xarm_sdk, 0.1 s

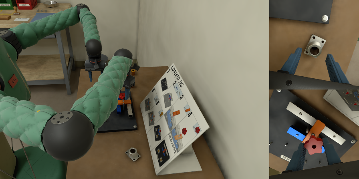R 669 -161 109, 0 0 -100, 67 -74 0, 39. L 555 72 58, 0 0 -100, -98 21 0, 54. Camera 519 -959 764, 20 77 -61, 97 -22 4
right.set_servo_cartesian([668.9, -160.9, 108.6, 180.0, 0.2, 42.2])
right.set_gripper_position(298)
left.set_servo_cartesian([554.6, 72.0, 58.5, -179.7, 0.0, -102.0])
left.set_gripper_position(421)

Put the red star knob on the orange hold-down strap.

right.set_servo_cartesian([671.8, -154.5, 105.0, 179.9, -0.3, 42.7])
right.set_gripper_position(2)
left.set_servo_cartesian([554.6, 72.0, 59.0, -179.8, 0.0, -102.3])
